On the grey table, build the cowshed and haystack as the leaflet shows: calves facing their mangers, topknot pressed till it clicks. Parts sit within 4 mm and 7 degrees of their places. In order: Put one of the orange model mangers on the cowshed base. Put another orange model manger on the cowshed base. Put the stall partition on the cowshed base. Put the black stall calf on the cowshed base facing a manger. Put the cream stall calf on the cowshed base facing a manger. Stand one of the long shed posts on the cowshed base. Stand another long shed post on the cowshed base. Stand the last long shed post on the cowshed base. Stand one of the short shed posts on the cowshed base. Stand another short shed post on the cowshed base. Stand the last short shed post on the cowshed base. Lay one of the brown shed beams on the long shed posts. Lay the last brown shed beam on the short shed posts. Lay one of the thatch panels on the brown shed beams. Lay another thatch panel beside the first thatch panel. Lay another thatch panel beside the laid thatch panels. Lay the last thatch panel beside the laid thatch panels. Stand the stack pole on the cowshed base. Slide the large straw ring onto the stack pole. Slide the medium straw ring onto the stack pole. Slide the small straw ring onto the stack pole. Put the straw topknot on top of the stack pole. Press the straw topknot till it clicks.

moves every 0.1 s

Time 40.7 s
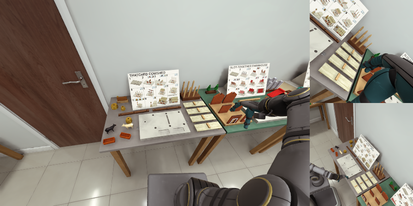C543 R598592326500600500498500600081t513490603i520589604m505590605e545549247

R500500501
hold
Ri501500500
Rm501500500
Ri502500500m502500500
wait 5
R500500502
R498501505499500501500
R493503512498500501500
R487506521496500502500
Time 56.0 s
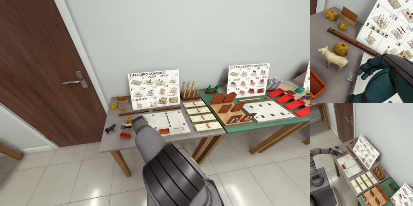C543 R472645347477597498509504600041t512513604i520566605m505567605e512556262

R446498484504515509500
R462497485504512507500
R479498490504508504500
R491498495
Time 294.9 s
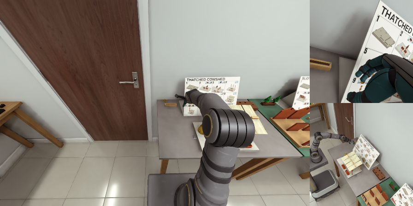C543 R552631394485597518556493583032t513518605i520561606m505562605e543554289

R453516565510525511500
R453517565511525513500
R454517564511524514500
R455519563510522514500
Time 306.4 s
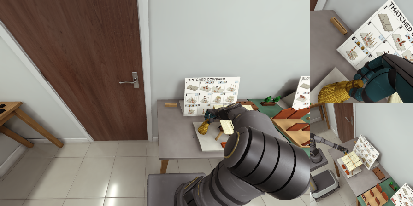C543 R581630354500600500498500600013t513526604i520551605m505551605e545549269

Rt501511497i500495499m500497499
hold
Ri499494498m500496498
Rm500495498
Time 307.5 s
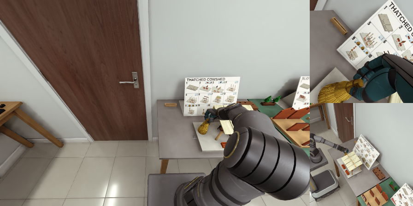C543 R581630354500600500498500600012t513527604i520551605m505551605e545549269

hold
Ri499493498m500494497
hold
R500500501t501512496
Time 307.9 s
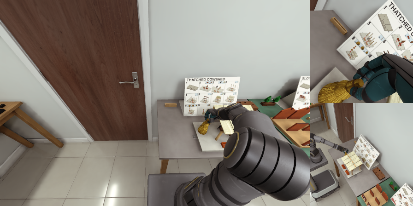C543 R581630354500600500498500600012t513527604i521551605m506551605e545549269

hold
hold
hold
R500501500t502514496i498493498m499493497
Rt502515495i498492498
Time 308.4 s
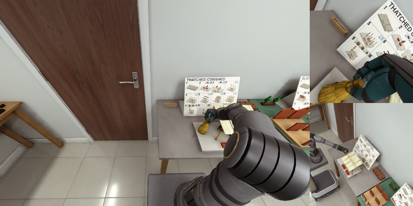C543 R581630354500600500498500600012t513527604i521551605m506551605e545549269

R500502500i498492497
R500503501m500492497
R500504501
R500504501
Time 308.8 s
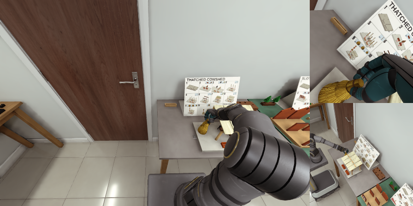C543 R581630354500600500498500600012t513527604i520551605m505551605e545549269

hold
hold
R500504500t503517494i498491497m499491496
R500505500t503519493i498490497
hold
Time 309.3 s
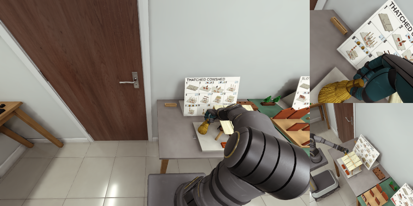C542 R581630354500600500498500600012t513527604i520551605m505551605e546549270

R500505500
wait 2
R500503500
R500501500
R500499501
R500498501t502514496i499492498m500493497
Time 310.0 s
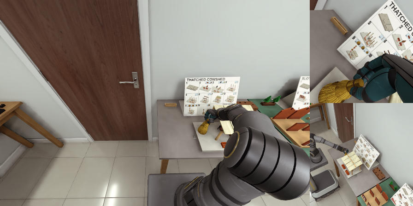C542 R581630354500600500498500600011t513527604i520551605m505551605e545549270

Rt501505499i500497499m500498499
Rt500499500i500501500m500501500
Rt500499500m500502500
Rt500498500i499502500m500502500
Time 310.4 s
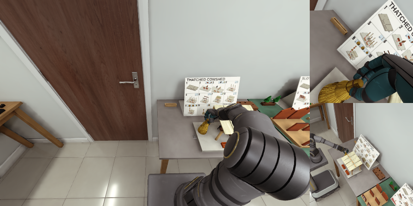C543 R581630354500600500498500600015t513525604i520553606m505552605e545549269

R500498500t500498500i500502500m500503500
R500497500t500494500i500506500m500506500
Ri500506500m500506500
hold
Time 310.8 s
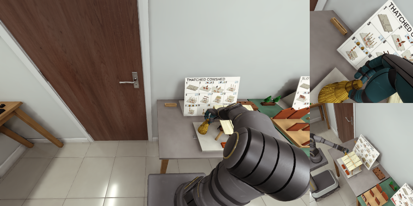C543 R581629354500600500498500600024t513521605i520558606m505557605e545549269

hold
Rm501501500
hold
hold
R501491501
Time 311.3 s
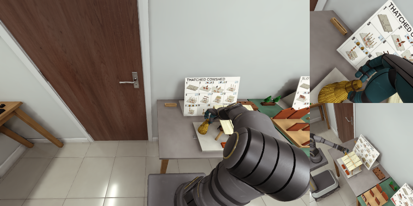C543 R581629354500600500498500600028t512519604i520560606m506560605e545549269

R502480499
R509465491
R518453481
R531448469
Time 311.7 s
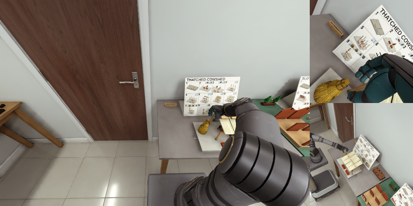C543 R585618350500600500498500600028t512519604i520560606m506560605e541548267

R540448459t500497500i500502500m500502500
R546450453t500494500i500506500m500506500
R547451450
R547453450
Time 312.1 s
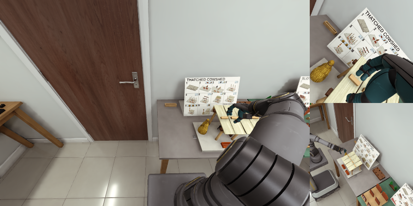C543 R599601335500600500498500600038t512514604i520565606m506565605e539548264

R545456452
R537465461
R527474472
R516485485
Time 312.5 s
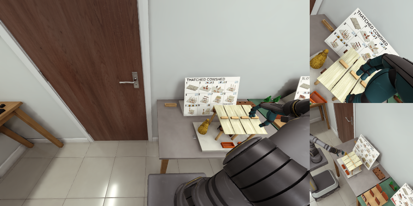C542 R611590323500600500498500600040t512513604i520566606m506566605e543548264

hold
hold
R500500500
hold
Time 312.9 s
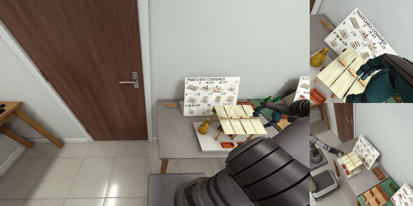C543 R612589322500600500498500600040t512513604i520566606m506566605e544548264

hold
hold
hold
hold
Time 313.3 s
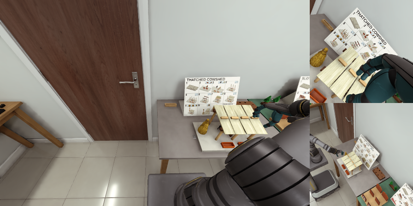C543 R612589321500600500498500600040t512513604i520566606m506566605e544548264

hold
